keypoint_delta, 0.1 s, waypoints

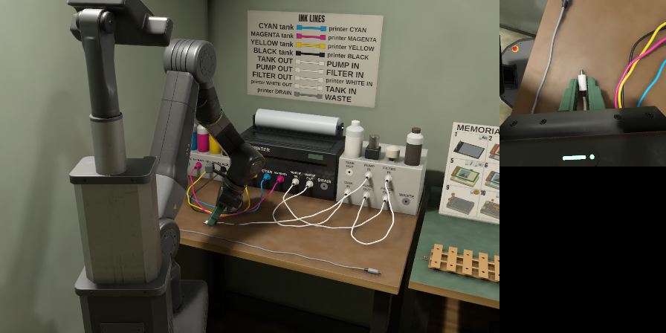R -113 720 1365, -50 87 1, 3 0 100, 15. Camera 737, 0 37 93, 100 0 0

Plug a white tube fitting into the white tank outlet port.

R500500501500500515499500485
